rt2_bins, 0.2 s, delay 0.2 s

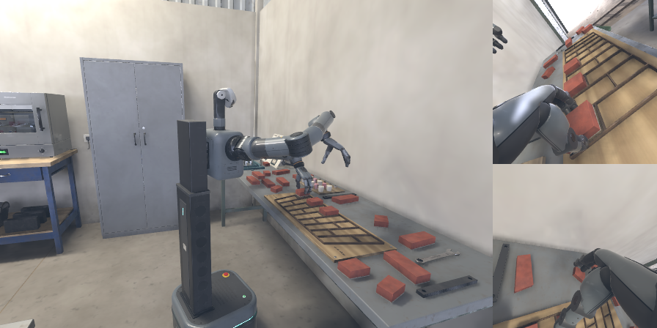R 519 -400 252, -1 0 -100, 57 -82 0, 96, tips 17 -13 122, 29 106 123, 6 107 125, -18 107 121. L 487 -215 54, 1 0 -100, 5 100 0, 50, tips 17 -14 123, 27 -81 125, 6 -81 125, -14 -43 56. Base. Camera -568 -1238 530, 53 82 -22, 84 -54 1

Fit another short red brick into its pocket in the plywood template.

0 128 128 128 128 128 128 0 128 128 128 128 128 128 128 128 128 128 128 128 128 128 126 128 128 128 115 128 131 128 128 126 128 128 126 128 128 128 128 128 128 128
